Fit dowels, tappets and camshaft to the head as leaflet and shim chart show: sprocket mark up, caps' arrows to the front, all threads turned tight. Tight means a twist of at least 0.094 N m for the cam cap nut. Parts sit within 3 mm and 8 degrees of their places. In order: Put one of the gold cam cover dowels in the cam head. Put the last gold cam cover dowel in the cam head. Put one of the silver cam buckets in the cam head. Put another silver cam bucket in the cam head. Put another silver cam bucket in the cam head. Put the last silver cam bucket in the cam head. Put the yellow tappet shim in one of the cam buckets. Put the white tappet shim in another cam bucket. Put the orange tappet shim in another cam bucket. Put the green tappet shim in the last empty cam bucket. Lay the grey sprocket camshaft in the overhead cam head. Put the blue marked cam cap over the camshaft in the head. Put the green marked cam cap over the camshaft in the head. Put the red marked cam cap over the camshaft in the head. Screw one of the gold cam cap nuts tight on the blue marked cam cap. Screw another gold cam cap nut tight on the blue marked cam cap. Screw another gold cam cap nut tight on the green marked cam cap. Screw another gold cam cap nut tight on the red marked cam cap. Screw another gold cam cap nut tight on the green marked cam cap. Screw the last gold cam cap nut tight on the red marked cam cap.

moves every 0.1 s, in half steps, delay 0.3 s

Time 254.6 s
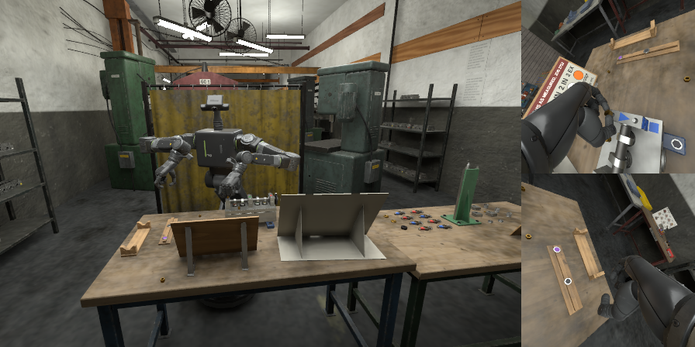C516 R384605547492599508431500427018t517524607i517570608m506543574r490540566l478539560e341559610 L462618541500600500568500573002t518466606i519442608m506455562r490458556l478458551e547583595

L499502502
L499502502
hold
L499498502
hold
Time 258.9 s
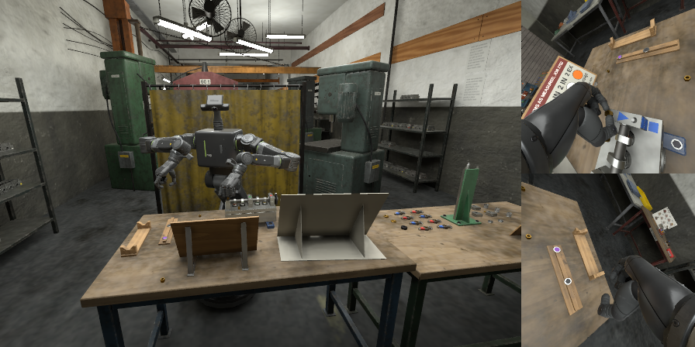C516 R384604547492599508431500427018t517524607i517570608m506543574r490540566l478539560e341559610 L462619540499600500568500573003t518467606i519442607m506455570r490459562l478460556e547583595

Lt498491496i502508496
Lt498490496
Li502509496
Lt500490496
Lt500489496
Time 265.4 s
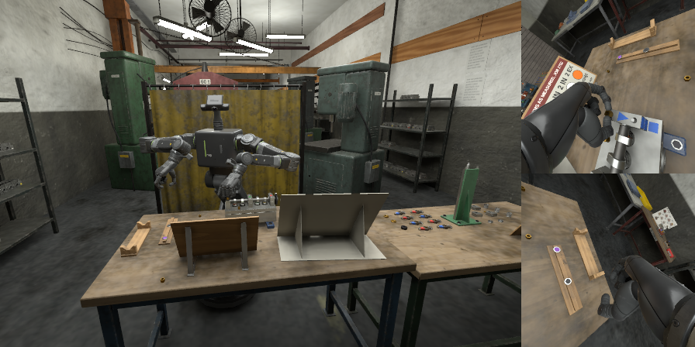C516 R384605547492599508431500427018t517524607i517570608m506543574r490540566l478539560e341559610 L461619541499600500568501573001t512465607i524444608m506455570r490459562l478460556e547583595

Lt496501499i502496500
Lt499502499i501496500
Lt504503500i497495500
Lt509503500i493496500
Lt510503500i491497500
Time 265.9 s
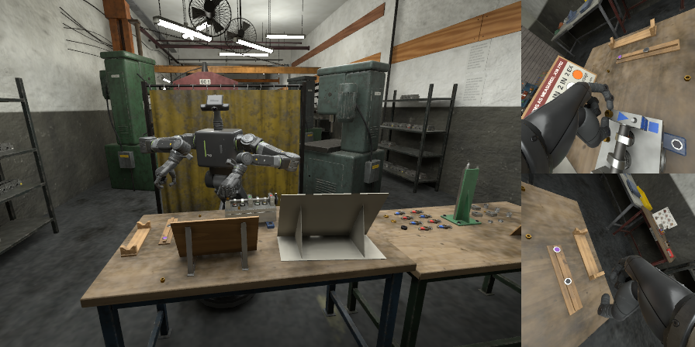C516 R384605547492599508431500427018t517524607i517570608m506543574r490540566l478539560e341559610 L462620540500600500568500573002t507465606i528442608m506455570r490459562l478460556e547583595

Lt507500499i494500499
Lt503496499i497505499
Lt501492498i500509498
Lt500490497i501510497
Lt499491497
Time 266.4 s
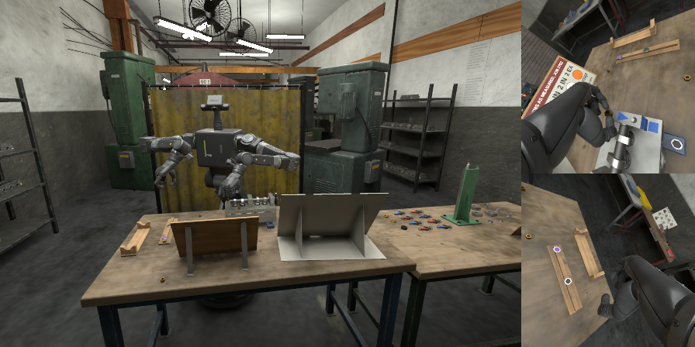C516 R384604547492599508431500427018t517524607i517570608m506543574r490540566l478539560e341559610 L462620540500600500568500573007t518468606i519438607m506455570r490459562l478460556e547583595

Li502508496
Lt498491496i502508496
Li503508496
Lt499491496
Lt499490496i502509496
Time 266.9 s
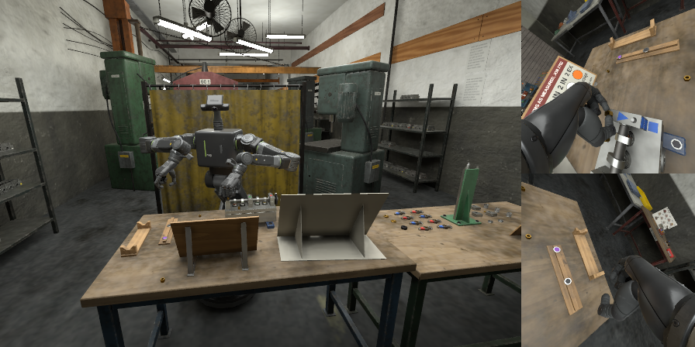C516 R384604547492599508431500427018t517524607i517570608m506543574r490540566l478539560e341559610 L462619541499600500568500573002t516466607i519442608m506455570r490459562l478460556e547583595

hold
Lt500490496
Lt501490496i498508496
Lt497499500i502500500
Lt496501500i504497500
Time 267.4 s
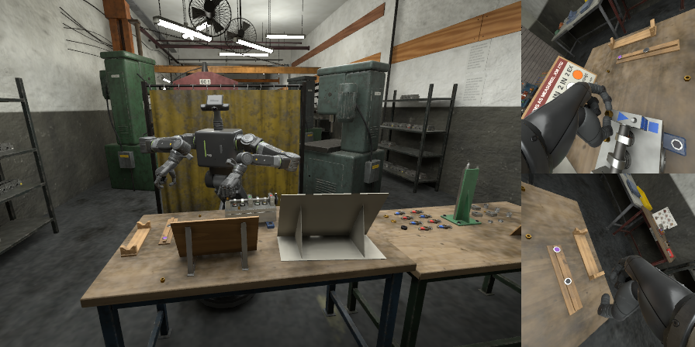C516 R384605547492599508431500427018t517524607i517570608m506543574r490540566l478539560e341559610 L461619541499600500568501573000t511465607i525444608m506455570r490459562l478460556e547583595

hold
Lt502503499i499496500
Lt508503499i494496500
Lt511503500i491496500
Lt508501500i492498500
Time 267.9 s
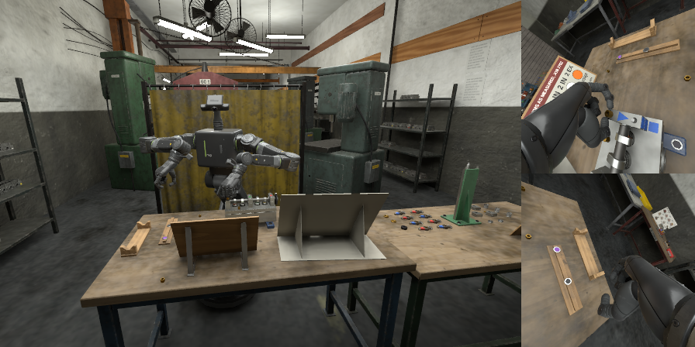C516 R384605547492599508431500427018t517524607i517570608m506543574r490540566l478539560e341559610 L461620540500600500568500573002t508466606i528441608m506455570r490459562l478460556e547583595

Lt505498499i496503499
Lt502494498i500508498
Lt500491497i501510497
Lt498491497i501509497
hold
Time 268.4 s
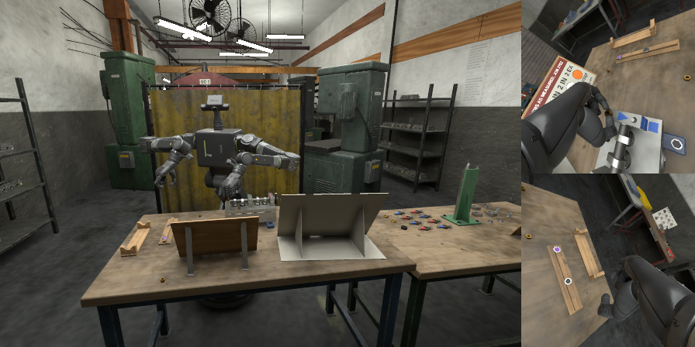C516 R384604547492599508431500427018t517524607i517570608m506543574r490540566l478539560e341559610 L462620541500600500568500573004t519467606i519441607m506455570r490459562l478460556e547583595

Li502508496
Lt499491496
Li503508496
Lt499490496
Lt499490496i502509496
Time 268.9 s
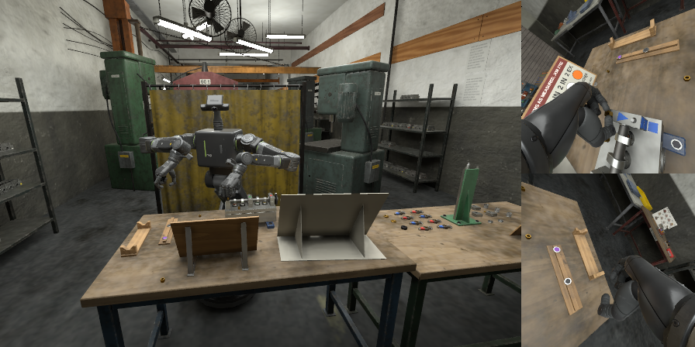C516 R384604547492599508431500427018t517524607i517570608m506543574r490540566l478539560e341559610 L461619541499600500568500573002t516466606i519443608m506455570r490459562l478460556e547583595

hold
Lt500489496i499509496
Lt497498500i501501500
Lt496501500i503498500
L499500502i503497500
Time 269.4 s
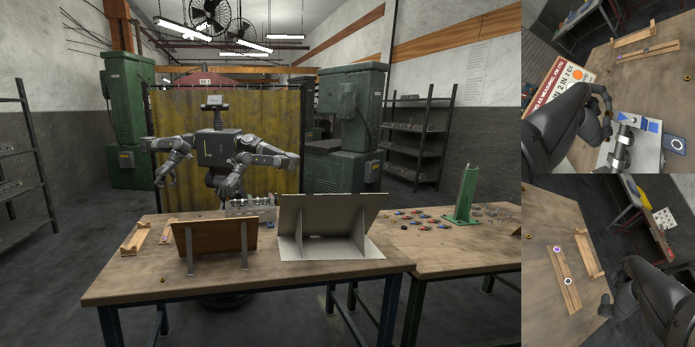C516 R384605547492599508431500427018t517524607i517570608m506543574r490540566l478539560e341559610 L462619541499600500568501573000t511465607i525445608m506455570r490459562l478460556e547583595

Lt500502499i501496499
Lt505503499i496495499
Lt510503500i492496500
Lt510502500i491497500
Lt506499500i494501500
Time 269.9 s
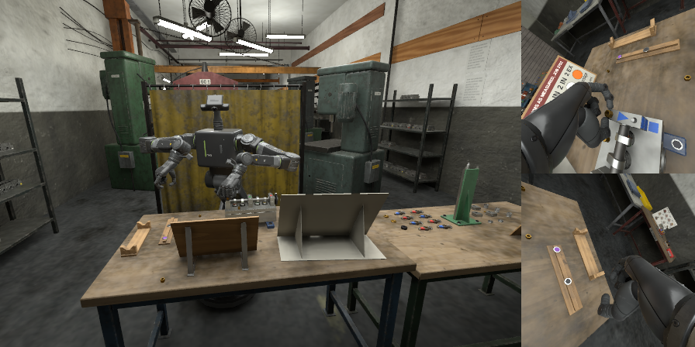C516 R384605547492599508431500427018t517524607i517570608m506543574r490540566l478539560e341559610 L462620540500600500568500573003t509466606i527440607m506455570r490459562l478460556e547583595

Lt502495499i498506499
Lt501492497i501510497
Lt499491497i502510497
hold
Lt499491497
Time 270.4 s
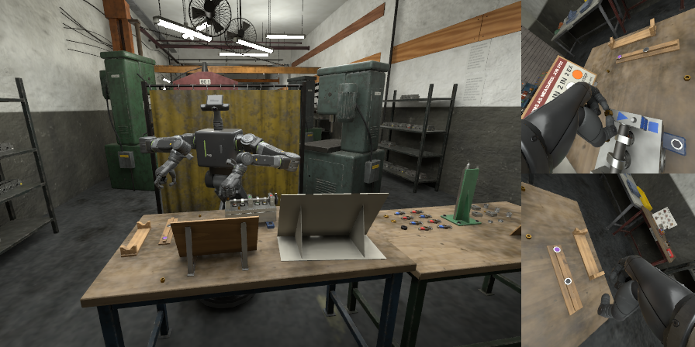C516 R384604547492599508431500427018t517524607i517570608m506543574r490540566l478539560e341559610 L462620541499600500568500573004t518467606i518441607m506455570r490459562l478460556e547583595

Lt499491496
Lt499491496i502508496
Lt499490496
Lt499490496i502509496
Lt500490496i501509496
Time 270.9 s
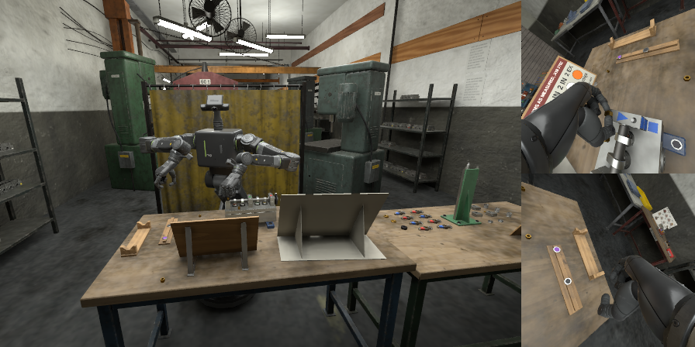C516 R384604547492599508431500427018t517524607i517570608m506543574r490540566l478539560e341559610 L461620541499600500568500573002t515466607i519443608m506455570r490459562l478460556e547583595

Lt500489496
Lt498498499i502502499
Lt497500499i503499499
Lt496502499i503497500
Lt498502499
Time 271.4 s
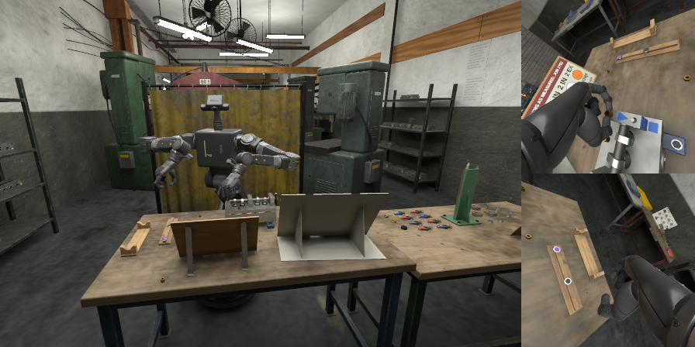C516 R384605547492599508431500427018t517524607i517570608m506543574r490540566l478539560e341559610 L461620541499600500568501573000t510464607i526445608m506455570r490459562l478460556e547583595

Lt503502500i498496500
Lt508503500i493495500
Lt510503500i490496500
Lt508501500i493499500
Lt504497499i497504499
